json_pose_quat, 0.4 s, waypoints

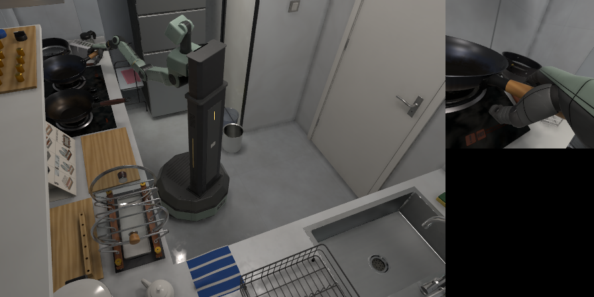R 936 7 893, 23 36 -90, 94 16 31, 61, tips 65 23 143, 27 103 150, 5 104 150, -16 104 146. Base. Camera -1012 1146 2198, 38 -57 -73, -80 -60 6
{"arm": {"position": [0.936, 0.007, 0.893], "rotation": [0.023, -0.609, -0.762, -0.220], "gripper": 0.061, "thumb": [0.065, 0.023, 0.143], "index": [0.027, 0.103, 0.150], "middle": [0.005, 0.104, 0.150], "ring": [-0.016, 0.104, 0.146]}, "base": [0.000, 0.000, 0.000]}

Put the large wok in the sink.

{"arm": {"position": [0.937, 0.007, 0.893], "rotation": [0.023, -0.608, -0.762, -0.220], "gripper": 0.019, "thumb": [0.059, 0.056, 0.138], "index": [0.028, 0.087, 0.151], "middle": [0.004, 0.090, 0.152], "ring": [-0.019, 0.087, 0.146]}, "base": [0.000, 0.000, -0.001]}
